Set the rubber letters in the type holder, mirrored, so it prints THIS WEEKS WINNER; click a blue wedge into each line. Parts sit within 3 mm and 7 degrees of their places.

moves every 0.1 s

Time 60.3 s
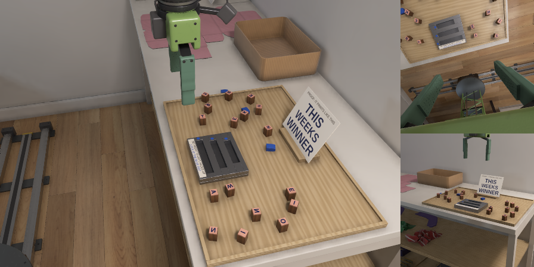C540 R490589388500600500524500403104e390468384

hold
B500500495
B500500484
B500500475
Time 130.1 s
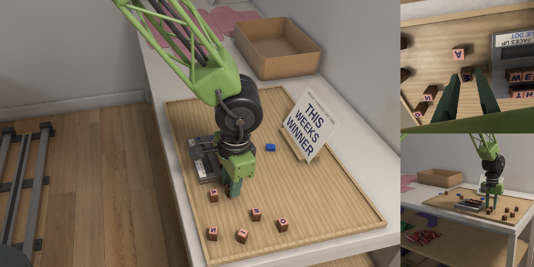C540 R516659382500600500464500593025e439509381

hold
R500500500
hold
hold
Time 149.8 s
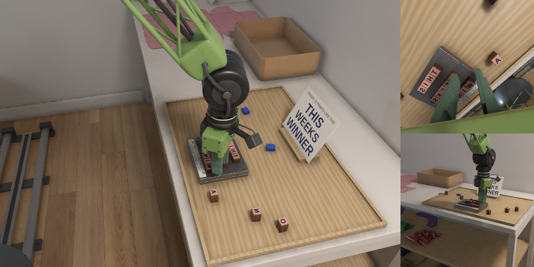C540 R511652392500600500467500406030e433502387

R511500482500462500500
R512500482500463500500
R511500482500463500500
R511500482500462500500
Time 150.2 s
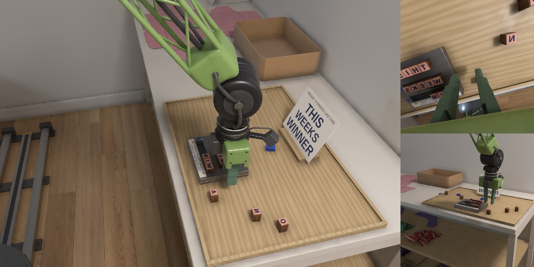C540 R515652385500600501516501401030e436505382

R512500482500462500500
R512500482500462500500
R511500482500462500500
R511500482500462499500
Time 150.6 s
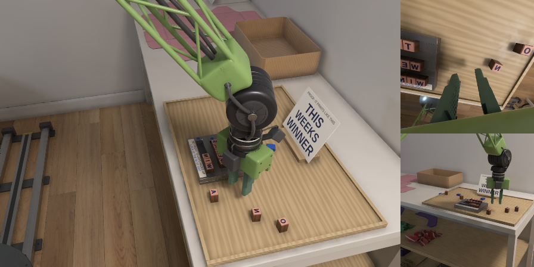C540 R520651376499600501572501430030e438507377

R512500482500463499500
R511500481499462500500
R511500482499461500500
R510501484500465500500
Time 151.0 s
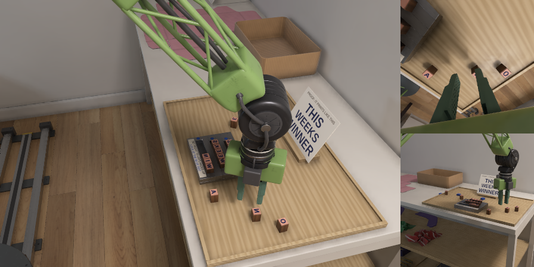C540 R526651368499600500598501480030e441510373

R509502486500471500500
R506503490500480500500
R503504495500489500500
R502503498
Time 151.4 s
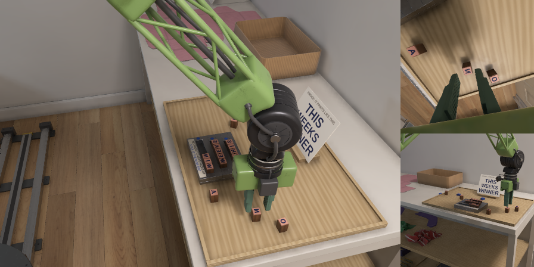C540 R528653364499600500599501512030e442513370

R501501500500499500500
R500500500
hold
R500501500
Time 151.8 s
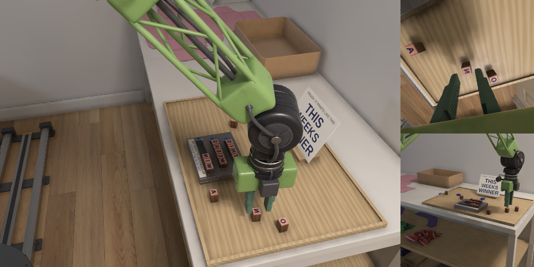C540 R529653364499600500599501513030e443513370

R500508500500500499500
R500515500
R500516500
R500511501500500500481
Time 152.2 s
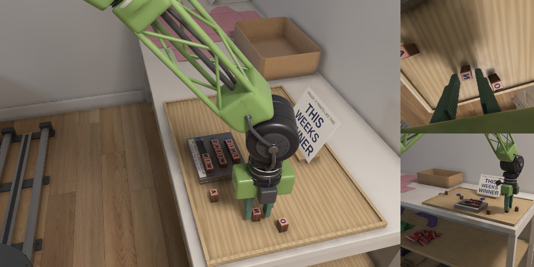C540 R529658364500600500599500513030e444515370

R499506501
hold
hold
R500500500
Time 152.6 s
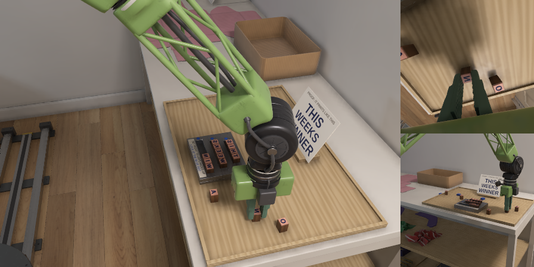C540 R528659364500600500599500513017e445516370

R499494501500503500493
R498485503500506499504
R495475508500514499500
R493471512501523499500
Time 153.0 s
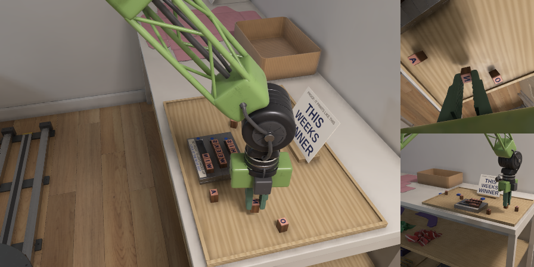C540 R527652366501600500600499497017e442512371

R490476517501531500500
R489484520501536500500
R488493522501539499500
R488497521501539499500
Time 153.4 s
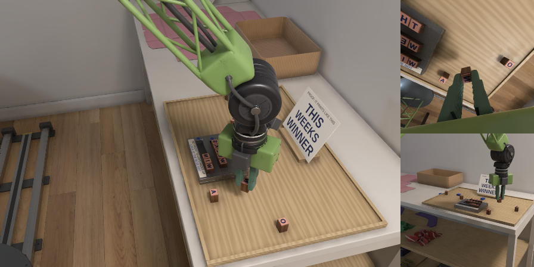C540 R523646374502600500588498452017e436505376

R487499521502539499500
R488501521502538499500
R488500521502537499500
R489499520502537500500
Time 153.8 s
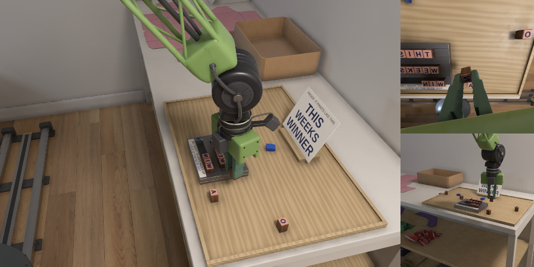C540 R517646384505600501542499409017e432501381

R488500520503538500500
R488500521503538499500
R488500521503538499500
R489499520503537500500
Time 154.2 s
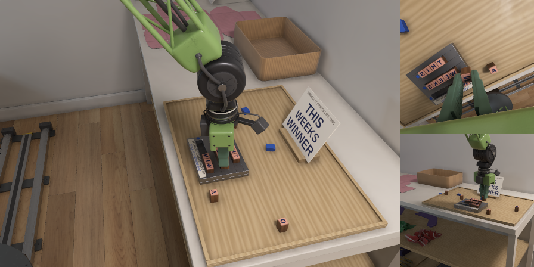C540 R511646393507600502486503401017e429498386

R488500520503537500500
R488500521503538500500
R488500521503538500500
R489500521503537499500
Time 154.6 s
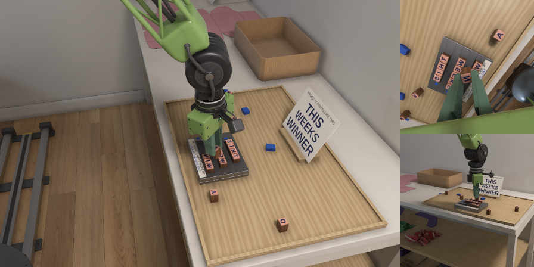C540 R506646402508600502436507424017e426495392

R488501520504537499500
R488502519504537500500
R490507518504533500500
R493513514503525500500
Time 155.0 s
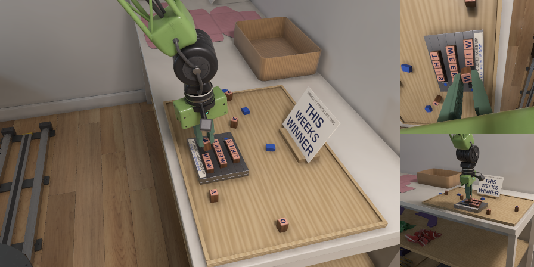C540 R501648409510599503407511465017e424494397

R495515509502517500500
R497514504501508500500
R499510501500502500500
hold
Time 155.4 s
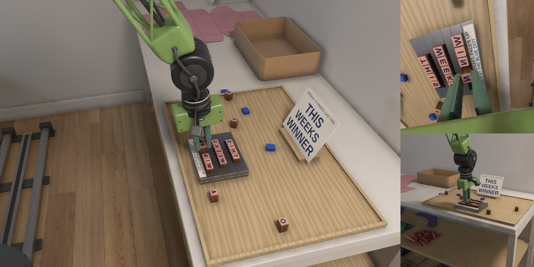C540 R500653411510599503404511476017e427496399

R500502500
hold
hold
R500501500500501500500
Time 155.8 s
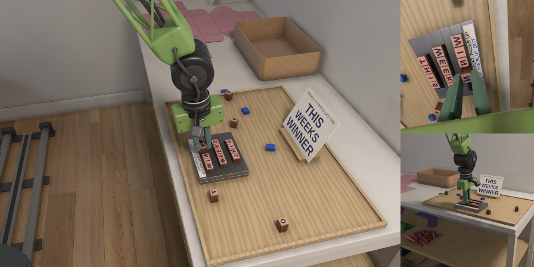C540 R500653411510599503404511476017e427497399

R500502500
R500504500
R500503499499500501500
R499502498499500502500
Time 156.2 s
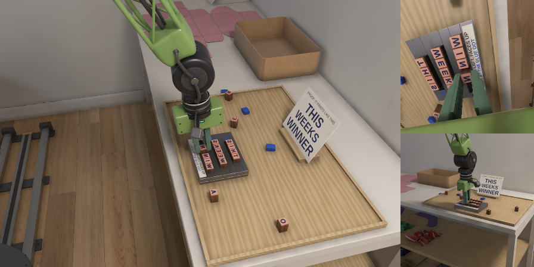C540 R500655411509600502403510477017e428497399

R500503498499500504500
R501504498499500505500
R501505498499500505500
R500505498499500504500
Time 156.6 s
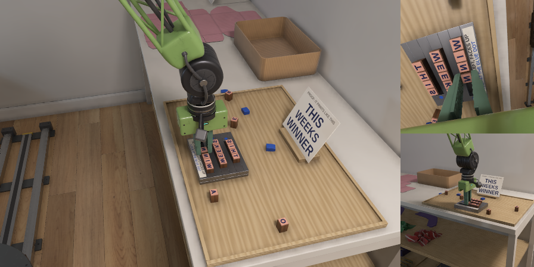C540 R500656410503600501403503477017e430500399

R500505499499500504500
hold
R500501500
hold
hold
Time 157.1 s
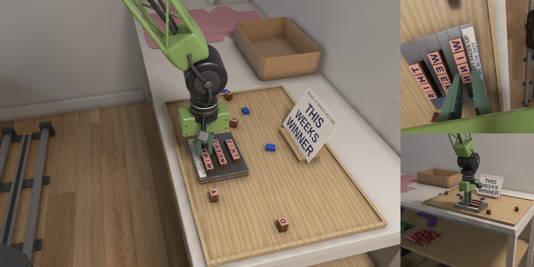C540 R500657410500600500403500477017e432502399

R501501500500500500510
R501501500500500500508
hold
hold
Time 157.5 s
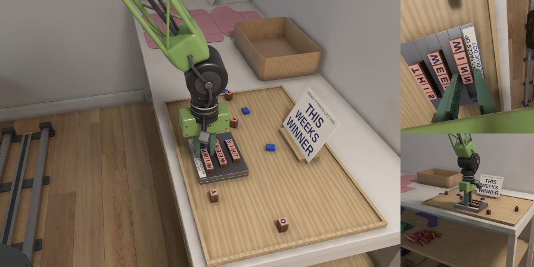C540 R501658410500600500403500477025e432502399

R500498500
R500493500
R500488501500501500500
R502487504500502500500
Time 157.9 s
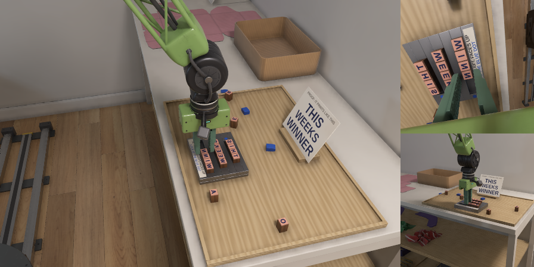C540 R501654410500600500403500477025e430500399

R507489511500505500505
R516494524500512500500
R524498537500519500500
R532501550500524500500
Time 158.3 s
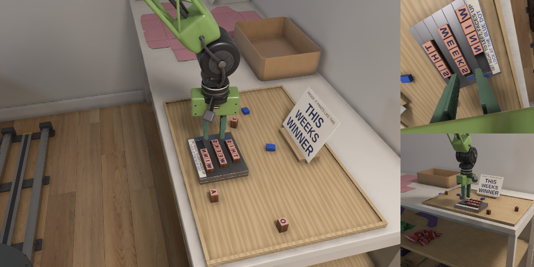C540 R509652422500600500400500499030e431502405

R535500555500527500500
R533501551500525499500
R528503541500520499500
R517503527501513499500
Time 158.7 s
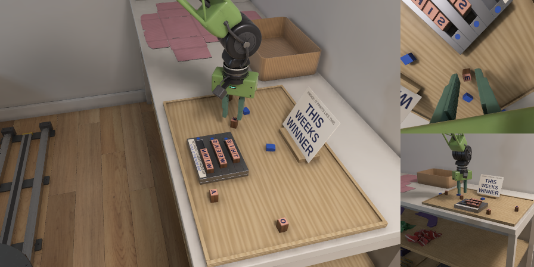C540 R521652443500600499405500532030e437512417

R509504514501507500500
R503502504
hold
R500500500500500499500
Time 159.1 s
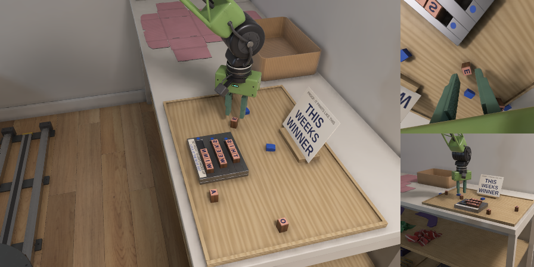C540 R523653445500600500406500535030e439515419

hold
R500500500
R500501500
R500509500
R500516500500500501500
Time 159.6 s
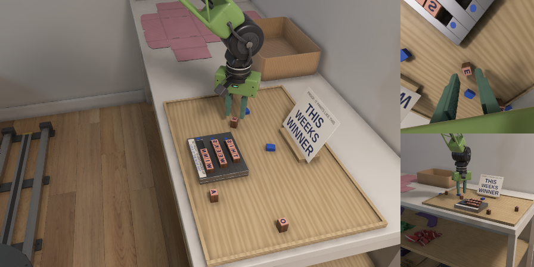C540 R523655445501600500407501535030e439515420

R500515500
R500510500500500500481
R499505500
hold
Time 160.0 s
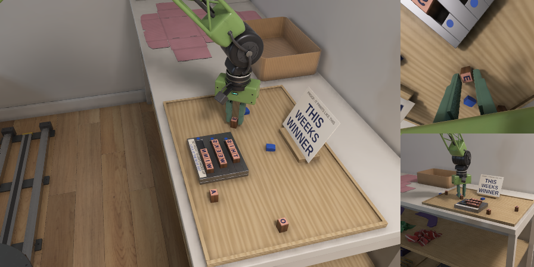C540 R523659445500600500407500535018e441518420

hold
hold
R500500500500500500493
R500498500500500500504
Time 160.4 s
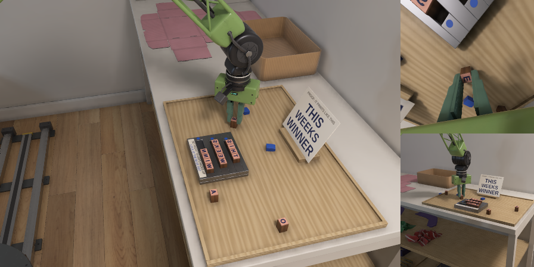C540 R522659445500600500407500535017e441518420

R500492499
R498484497500498500500
R492477490500494499500
R484475481500488498500
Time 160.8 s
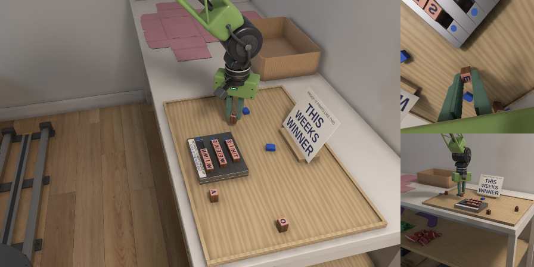C540 R521654443501600500405501532017e438513418

R474481468501481497500
R466490458500476496500
R463497454500474495500
R465500457499474495500
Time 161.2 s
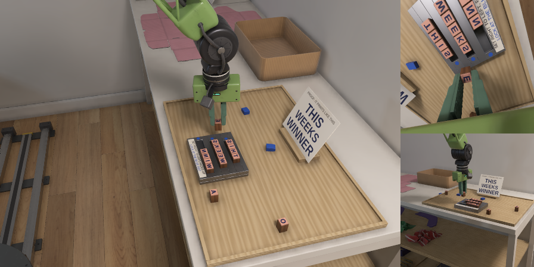C540 R508648426507600502400507499017e428499408

R472507466499480497500
R481511478499486498500
R491513488499493499500
R497510496
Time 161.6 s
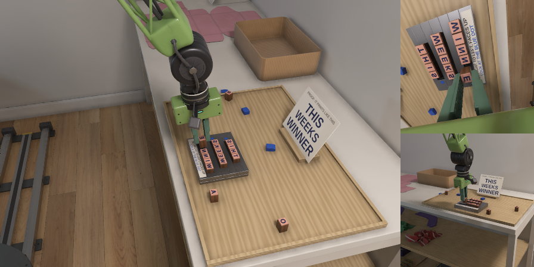C540 R499652415511599503403511477017e425496401

R500505500
hold
hold
hold
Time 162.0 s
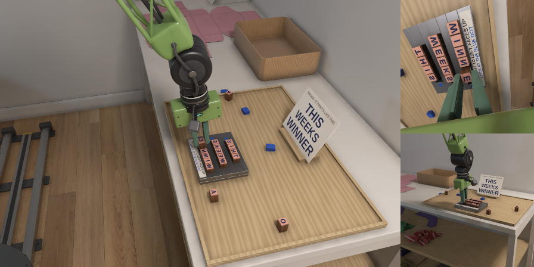C540 R499653415511599503403511477017e426496402

R500501500
R500503500500499500500
R500505500
R500505499500500501500
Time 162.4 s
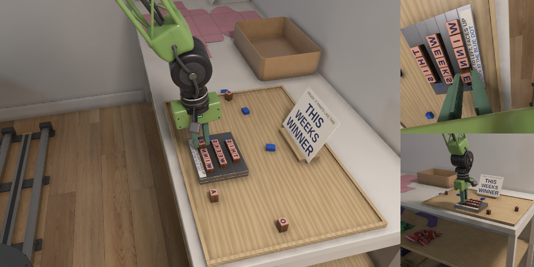C540 R499655415510599503404511476017e427497402

R499503499
R499502499499500502500
R500503499499500504500
R500504498498500506500
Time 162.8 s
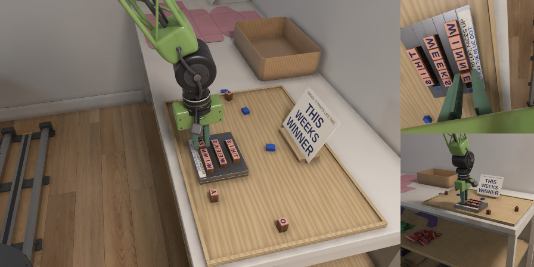C540 R499656415506600501403506476017e428499402

R500505498499500505500
R500505499499500504500
R501505499499500503500
hold
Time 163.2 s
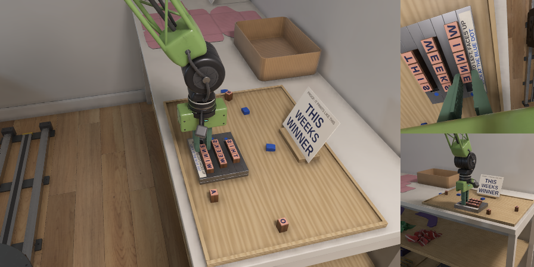C540 R499658414500600500403500476017e431502402

R500501500
hold
hold
R500500500
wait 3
R500500500500500500510
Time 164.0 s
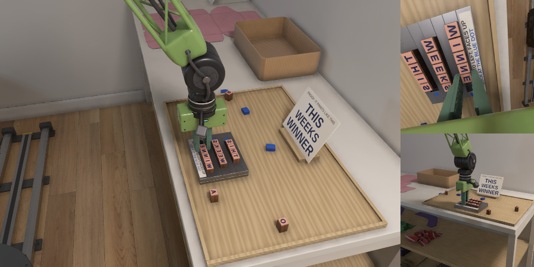C540 R499658414500600500403500476017e431502402

R500500500500500500508
hold
hold
R500499500
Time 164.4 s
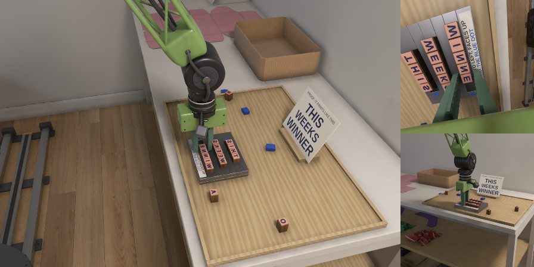C540 R499658414500600500403500476025e431502402

R500494500
R500489501
R502486505500502500500
R505488513500506500505
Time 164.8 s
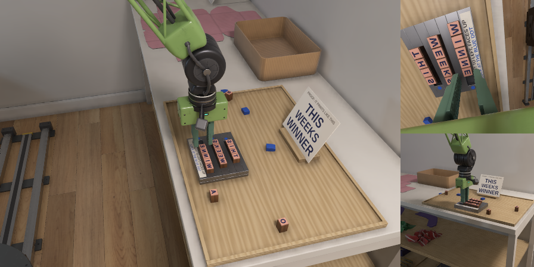C540 R500653416500600500402500478026e429499402

R510494527500512500500
R514498540500518500500
R518501553500524500500
R521500560500528500500
